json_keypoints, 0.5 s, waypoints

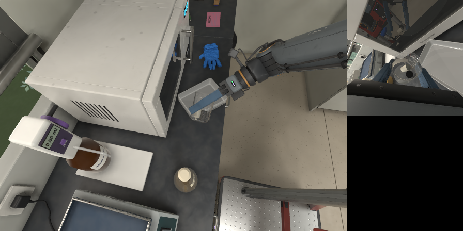R 513 -368 105, 73 41 -55, -23 -61 -76, 72. Camera 486 -77 640, 17 -41 -89, -97 -22 -9
{"arm": {"points": [425.9, -417.6, 171.4, 523.5, -339.9, 140.3, 502.7, -396.1, 70.6]}}

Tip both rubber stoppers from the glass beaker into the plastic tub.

{"arm": {"points": [434.8, -465.3, 142.6, 552.8, -420.2, 134.3, 518.1, -415.3, 61.3]}}
